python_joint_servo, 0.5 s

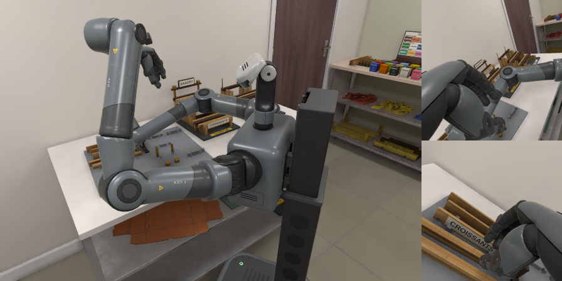R joints 93 28 -91 74 48 -84 108, 739 -28 99, 24 -11 -96, 79 -55 26, 19, tips 17 29 124, 25 64 125, 6 64 125, -14 64 121. L joints 81 76 -5 104 142 -94 19, 344 139 496, -20 -34 -92, -37 89 -25, 29, tips 17 -24 123, 26 -70 125, 6 -70 124, -15 -70 121. Torso joints 508. Base. Camera -149 808 728, 38 -79 -48, -91 -42 -3
right.servo_j([1.620, 0.489, -1.581, 1.290, 0.842, -1.470, 1.881])
right.gripper.move(0.019)
right.move_thumb(0.017, 0.029, 0.124)
right.move_index(0.025, 0.064, 0.125)
right.move_middle(0.006, 0.064, 0.125)
right.move_ring(-0.014, 0.064, 0.121)
left.servo_j([1.417, 1.323, -0.092, 1.808, 2.478, -1.636, 0.324])
left.gripper.move(0.029)
left.move_thumb(0.017, -0.024, 0.123)
left.move_index(0.026, -0.070, 0.125)
left.move_middle(0.006, -0.070, 0.124)
left.move_ring(-0.015, -0.070, 0.121)
torso.move(0.508)
base.move(0.000, 0.000, 0.000)

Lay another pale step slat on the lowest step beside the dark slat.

right.servo_j([1.572, 0.372, -1.610, 1.147, 0.810, -1.419, 1.894])
right.move_thumb(0.017, 0.030, 0.124)
right.move_index(0.025, 0.065, 0.125)
right.move_middle(0.006, 0.065, 0.125)
left.servo_j([1.414, 1.324, -0.090, 1.809, 2.479, -1.635, 0.324])
left.move_index(0.025, -0.069, 0.125)
left.move_ring(-0.014, -0.071, 0.121)
